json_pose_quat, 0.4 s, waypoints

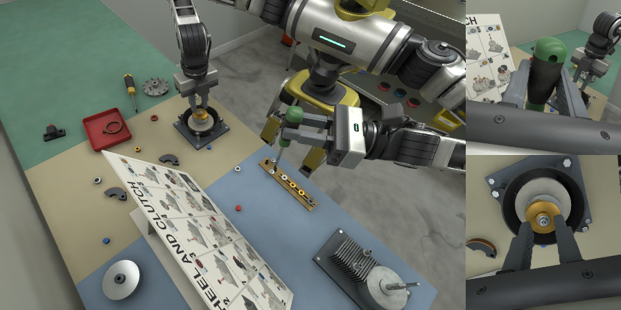R 399 -230 100, 0 1 -100, -95 31 0, 26. L 447 71 280, 41 -91 -6, -91 -41 0, 31. Base. Camera 741 152 594, -46 -32 -83, -63 77 5
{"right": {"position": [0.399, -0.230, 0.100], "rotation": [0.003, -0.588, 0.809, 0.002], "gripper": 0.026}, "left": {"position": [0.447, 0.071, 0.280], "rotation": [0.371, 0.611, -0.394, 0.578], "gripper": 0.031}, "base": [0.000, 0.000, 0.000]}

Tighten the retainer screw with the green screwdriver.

{"right": {"position": [0.400, -0.237, 0.124], "rotation": [0.015, -0.589, 0.808, 0.020], "gripper": 0.021}, "left": {"position": [0.438, 0.024, 0.281], "rotation": [0.355, 0.624, -0.371, 0.589], "gripper": 0.000}}
